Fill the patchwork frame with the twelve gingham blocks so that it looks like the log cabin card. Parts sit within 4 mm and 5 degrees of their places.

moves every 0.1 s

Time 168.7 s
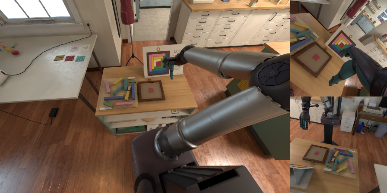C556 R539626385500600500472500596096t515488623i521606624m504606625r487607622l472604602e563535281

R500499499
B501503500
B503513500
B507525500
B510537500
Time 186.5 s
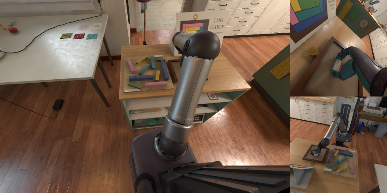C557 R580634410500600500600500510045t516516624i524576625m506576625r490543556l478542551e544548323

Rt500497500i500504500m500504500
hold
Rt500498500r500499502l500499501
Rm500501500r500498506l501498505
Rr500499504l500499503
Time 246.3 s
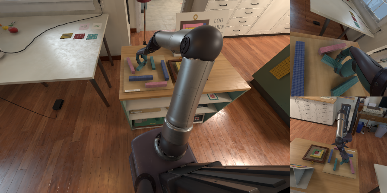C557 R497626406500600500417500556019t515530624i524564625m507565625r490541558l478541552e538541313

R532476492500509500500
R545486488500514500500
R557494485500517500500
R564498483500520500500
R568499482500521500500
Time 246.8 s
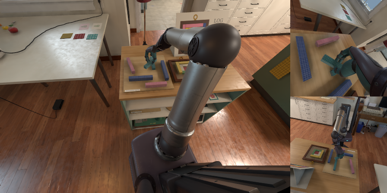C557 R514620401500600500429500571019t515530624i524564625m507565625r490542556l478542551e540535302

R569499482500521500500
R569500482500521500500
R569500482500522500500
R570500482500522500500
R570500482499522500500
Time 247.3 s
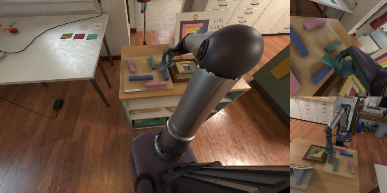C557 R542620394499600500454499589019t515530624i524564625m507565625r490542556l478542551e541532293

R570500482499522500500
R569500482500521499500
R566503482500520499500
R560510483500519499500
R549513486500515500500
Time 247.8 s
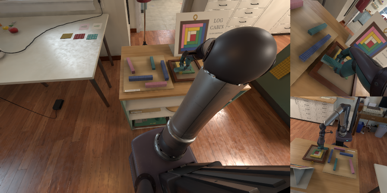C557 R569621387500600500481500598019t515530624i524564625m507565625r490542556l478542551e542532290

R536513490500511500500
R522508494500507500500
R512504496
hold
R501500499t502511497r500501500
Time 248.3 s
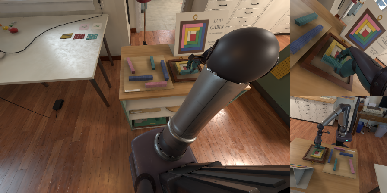C557 R579625384499600500492500600019t515530624i524564625m507565625r490542556l478542551e544532290

hold
hold
hold
hold
R500502499
R500505500500501500500
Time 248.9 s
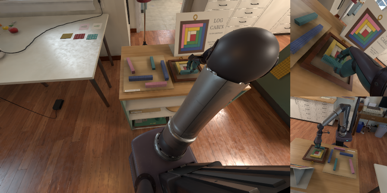C557 R579625384499600500492500600019t515530624i524564625m507565625r490543556l478542551e544532291

R500510500
R499513500500502500500
R499512500
R499509500
R500505501
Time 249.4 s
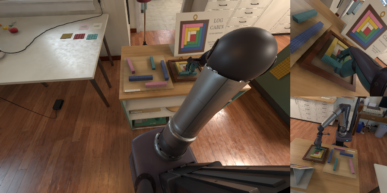C557 R579630385499600500494500600019t515530624i524564625m507565625r490543556l478542551e546533292

R500503501
R500502502
Rt502509498i499495499m499496499
Rt501503500i500498500m500499500
R500500501t500499500i500501500m500501500
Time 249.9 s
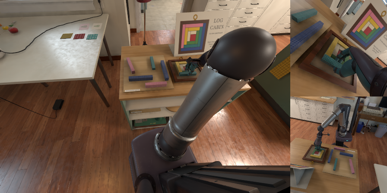C557 R579631386499600500494500600020t515529625i524565626m506565625r490543556l478542551e546533293

Rt500497500i500503500m500503500
Rt500496500i500505500m500505500
hold
R500499499t500497500m500501500r500499502l500499501
Rr500497503l500500503
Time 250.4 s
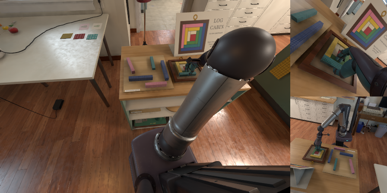C557 R579631386499600500494500600030t515525625i524570626m506570625r490542557l478541552e546534293

Rm500499500r500498506l500499503
R500496499m500501500r500499504l501498506
R500491499m500501500
R499482500500501500500t500499500i500501500m500502500r500500502l500500503
R498472501500502500500r500500502l500500502
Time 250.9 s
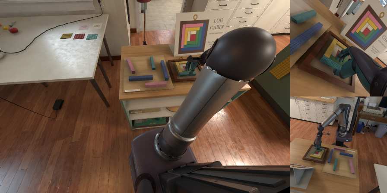C557 R579627386499600500494500600031t515524624i524570626m506570625r490540563l478540558e545533292

R493469503500505500500t500499500r500500502
R487473506500509500500r500500502
R480483510500514500500r500500502
R473491513500519500500
R468496516500522500500
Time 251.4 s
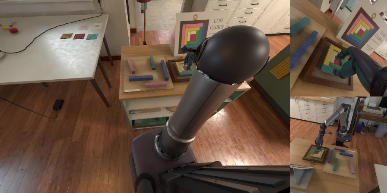C557 R572619389499600499511501599032t515523624i524571626m506571625r490540566l478539559e539531290

R465498517500524500500
R464498518500525500500
R464499519501526500500
R464499519501526499500
R464498519501526499500
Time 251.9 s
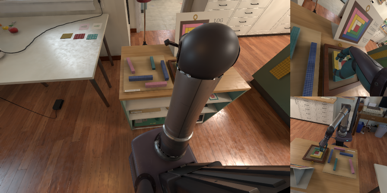C557 R558619397499600499544501590032t515523624i524571626m506571625r490540566l478539559e529531292

R464498519501526499500
R465498519501526500500
R465498519501526500500
R465499518500526500500
R464499518500526500500
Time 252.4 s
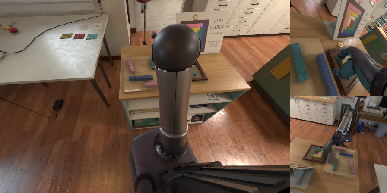C557 R543619405499600500573501568032t515523624i524571626m506571625r490540566l478539559e517535301

R464499518500526500500
R464499518500526500500
R464500518500525500500
R464500518500525500500
R464500518500525500500
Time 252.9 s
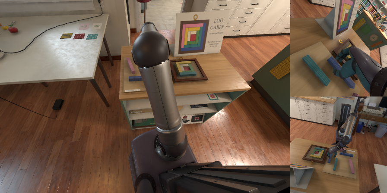C557 R529619413499600500592500538032t515523624i524571626m506571625r490540566l478539559e505543312

R466504517500524500500
R469511516500522500500
R475517513500518500500
R482519509500513500500
R489516505500509500500
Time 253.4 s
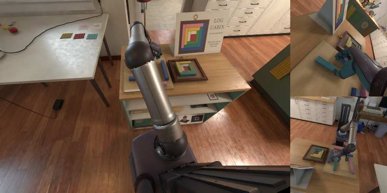C557 R518624418500600500599500512032t515523624i524571626m506571625r490540566l478539559e497556324

R495510502
hold
hold
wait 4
R501503500500499500500
R502507499
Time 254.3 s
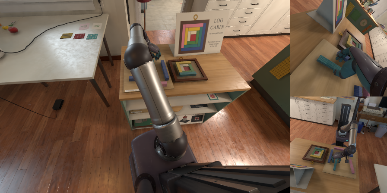C557 R517626419500600500600500510032t515523624i524571626m506571625r490540566l478539559e496558326

R501514499
R501518499
R501517500
R501513500t500505500i500493500m500495500
R501507500
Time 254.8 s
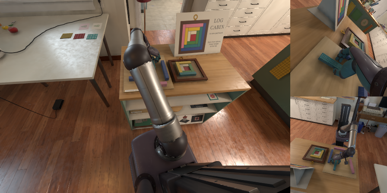C557 R517632419500600500599500510027t515526625i524567626m506569625r490540566l478539559e495560327

R501503500t500505500i500493499m500495500
Rt500505500m500495500
Rt500502500m500499500
Rt501507498i499496499m500499499r500500499l501500499
Rt501511496i499493498m500497498r500500497l501500497
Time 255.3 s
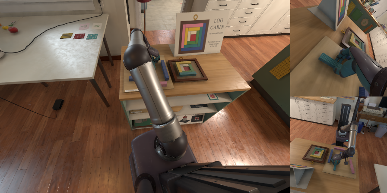C557 R517633419500600500599500510020t515529624i524564625m506565625r490540565l479539559e495560327

Rt501512496m500496498
Ri499491498m500495498r500500497
Rr500500497l501500498
Rl501501498
R500496499r500500497l500500498
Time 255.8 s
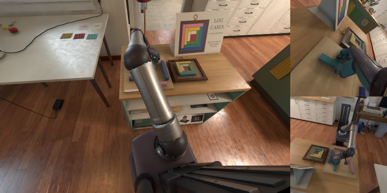C557 R517633419500600500599500510019t514529624i524563626m507564624r490540561l479540555e495560327

R500491499t502512497i498493498r500501497l500500498
R502481499
R504469499r500501498l500501498
R512465498
R523469495
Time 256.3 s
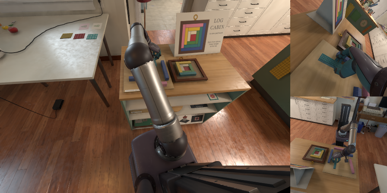C557 R519624419500600501599500510019t514529624i524563626m507564624r490541557l478541552e496558326

R538479492r500501499l500501499
R553488488
R564495486
R572498485t503512497r499501499
R574499484
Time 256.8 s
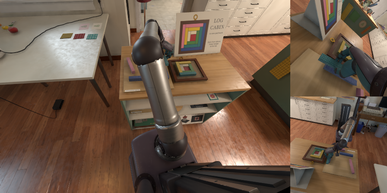C557 R542620414500600500599500510019t515529624i524563626m507564624r490542556l478542551e504551322

R575499484500501500500
R575499484
R575500484
R575500483
R575500483
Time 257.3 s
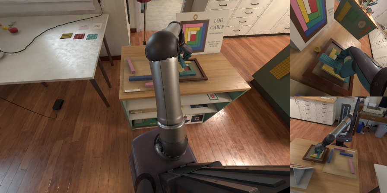C557 R572620408499600500600501509019t515529624i524563626m507564624r490542556l478542551e514547321

R572503484
R566509486
R555513488
R540513490
R525508493
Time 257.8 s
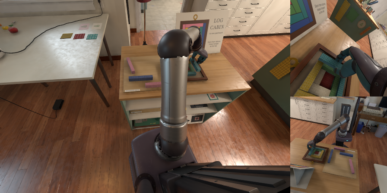C557 R594624403499600500600501509019t515529624i524563626m507564624r490542556l478542551e524547324

R513504496
hold
hold
hold
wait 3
R500502500500501500500
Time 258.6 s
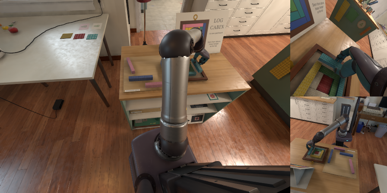C557 R597625402500600500600500509019t515529624i524563626m507564624r490542556l478542551e525548324

R500505500
R500510500
R500513499500502500500
R499512499
R499509499
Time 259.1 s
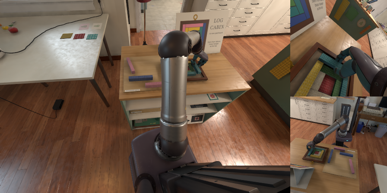C557 R597629402500600500600500507019t515529624i524563626m507564624r490542556l478542551e525549326

R498506499
R498504499t501512497m499496499r500501500
R497502499
Rt501509498i500494498m499497499
R498500499t501503499i500498499m500499499
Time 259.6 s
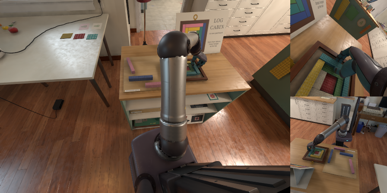C557 R596631402500600500600500507019t514529624i524563625m506564625r490543556l478542551e524550326

Rt501499500i500501500m501501500r500499500
R499499499t501497500i499503500m501503500
Rt500496500i499504500m501505500
Rm500503500
Ri500504500r500500503l501498502
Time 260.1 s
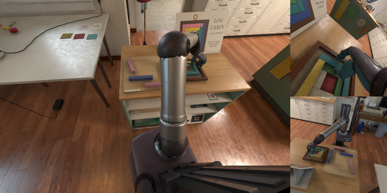C557 R595631402500600500600500507028t515525624i523568625m507569625r490542556l478542551e524550326

Rm499501500r500499504l501497503
Rr500498507l500498505
R500496499m500501501r500499505
R500491499r500500504l501500503
R500489499r500500502l501500502e504496495
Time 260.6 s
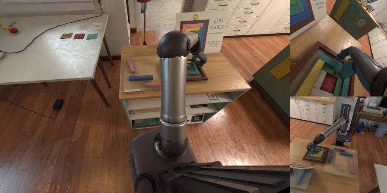C557 R595629402500600500600500507031t515524624i523570625m507570626r490540564l479539557e524549326

Rr500500502e510495494
Rr500500502l500500502e516494493
Re518493493
R500498499t500499501i500501500m500501500e519494492
R499489498500499500500e515492490
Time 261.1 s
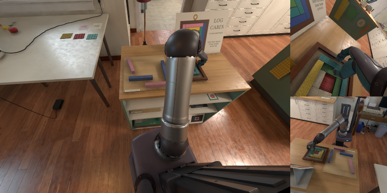C557 R595628402500600500600500507032t515524625i523570625m507570626r490540566l479539559e529547323

R497476497500498500500t500499500
R490471494500494500500
R482476490500489500500
R473485485500483500500
R466493480500479500500
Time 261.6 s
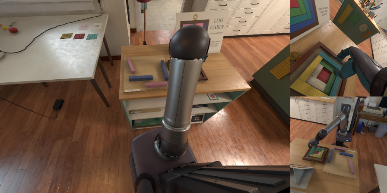C557 R589619399500600500598500520033t515523624i523571625m507571626r490540566l479539559e530541315

R461497478500476500500
R458499476500475500500
R457499476500474501500
R457499476500474501500
R457499476500474500500
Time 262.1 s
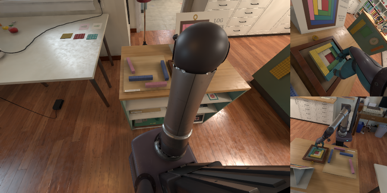C557 R572619390500600500585501553033t515523624i523571625m507571626r490540566l479539559e528533297

R457499476500474500500
R457499475501474500500
R457499475500474501500
R457499475500474501500
R457500476500474500500
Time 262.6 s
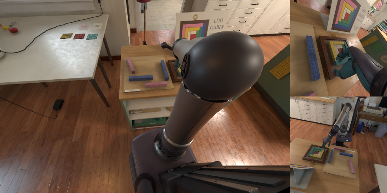C557 R555619381500600500560500580033t515523624i523571625m507571626r490540566l479539559e528529280

R457500476500474500500
R458500476500474500500
R458499476500474501500
R458499476500474501500
R457499476500474501500
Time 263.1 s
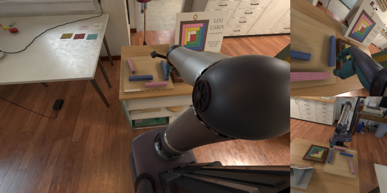C557 R537619372500600500528500596033t515523624i523571625m507571626r490540566l479539559e529528266

R457499476500474500500
R460505477500476500500
R463512479500477500500
R471516484500482501500
R479517488500487501500
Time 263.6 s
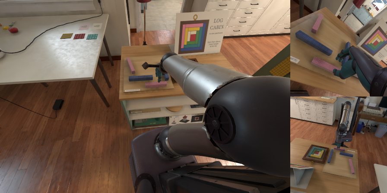C557 R522622364500600500497500600033t515523624i523571625m507571626r490540566l479539559e532529259

R488513493500492501500
hold
hold
R499500499
hold
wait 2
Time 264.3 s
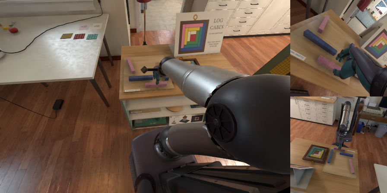C557 R520625362500600500492500600033t515523624i523571625m507571626r490540566l479539559e532529259

R501503499
R501507499
R501513499
R501516499
R500515499
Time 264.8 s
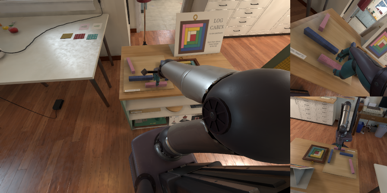C557 R520629362500600500491500600033t515523624i523571625m507571626r490540566l479539559e532529261

R500511500t500505500i500495500m500494500
R500507500
Rt500505500i500495500m500494500
Rt500504500i500495500m500496500
R500500499t500504500
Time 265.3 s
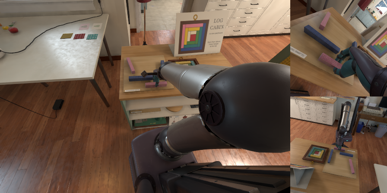C557 R520631362499600500492500600021t515528625i523564626m507564626r490540566l479539559e531529263

Rt500503499i500498499m500497499r500500499
Rt501508498i500497499m499495498r500500497l500501498
Rt501512496i499495498m499493497l501500497
Rr500500497l501501497
Rt501513497i499494498m500492497r500500497l501501498
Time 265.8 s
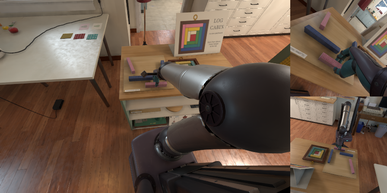C557 R519631362500600500492500600019t515529624i523564625m506563625r490540563l479540556e531529263

Rt501512497r500500497l501501498
Rr500500497l500500498
Rr500500497l500500498e495500500
hold
Rr500501497l500501498
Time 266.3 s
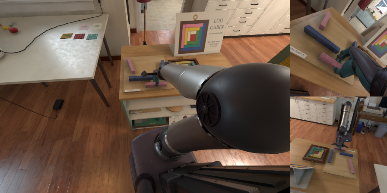C557 R520631362500600500492500600019t515529624i523563625m506563625r490540559l479540553e530529263

hold
Re494500500
Rr499501499l500501499
R501498500
R500493500
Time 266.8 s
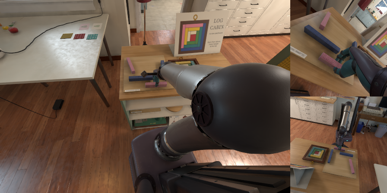C557 R519631362500600500492500600019t515529624i523563625m506563625r490542556l478542551e529529263

R501484500
R502472501e494503482
R506466505r500501499
R512467512
R521475521
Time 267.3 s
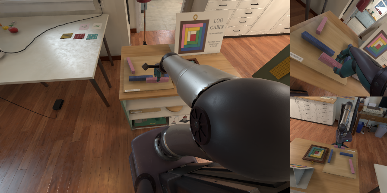C557 R522620364500600500492500600019t515529624i523563625m506563625r490543556l478542551e527529258

R531485531
R540493540
R545498546
R548500550
R549500551
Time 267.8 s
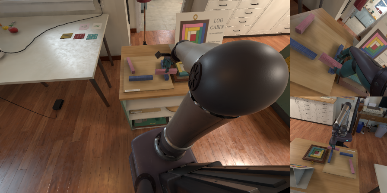C557 R538618381499600499491500600019t515529624i523563625m506563625r490543556l478542551e530528273

R550500551
R550500550
R550500550
R550500550
R550500550
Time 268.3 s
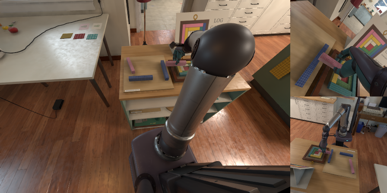C557 R558618402499600499491501600019t515529624i523563625m506563625r490543556l478542551e538533295

R550500551
R548503548t500513497i500495499
R543510544
R536513536
R526513526
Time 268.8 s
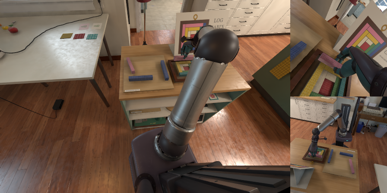C557 R576621419499600499491501600019t515529624i524563625m507563625r490543556l478542551e548543313

R517508516
R508504508
hold
hold
hold
R500499499
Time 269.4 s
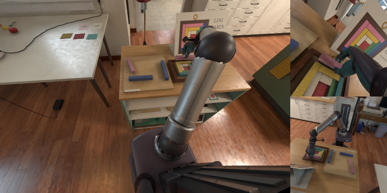C557 R579623423499600500492500600019t515529624i524563625m507563625r490543556l478542551e551546318

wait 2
R499502498
R499506498
R498508498
R499508498
R499506497
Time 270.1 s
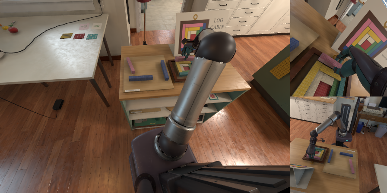C557 R578625422499600500492500600019t515529624i524563625m507563625r490543556l478542551e551546318

R500504496
R500503496
R500502497
R500504498
R500504499
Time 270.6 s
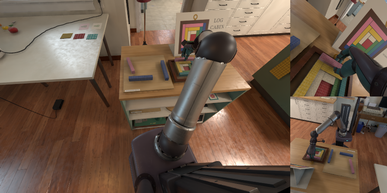C557 R578627421499600500492500600019t515529624i524563625m507563625r490543556l478542551e552546317

R500504499
R500503499
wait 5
R499499499
hold
hold
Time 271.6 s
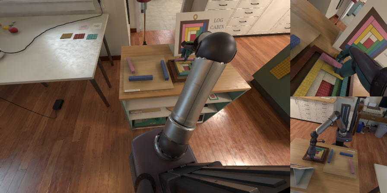C557 R578629421499600500492500600019t515529624i524563625m507563625r490543556l478542551e552547318

R499499498t500507498i499497499m500497499
Rt500501500i500500501m500499500
Rt500498500i500502500m500502500
Rt500496500i500504500m500504500
Rt500495499i500506499m500506499r500499502l500499501
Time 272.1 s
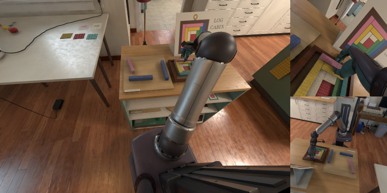C557 R578628421499600500492500600025t515526624i524567625m507567626r490543556l478542551e552546318

Rt500496500i500504500r501497503l501498505
Rt500498500r500498506l500499503
R500499499r500499504l501498504
R500496499i500501500l501498503
R500490499r500500502
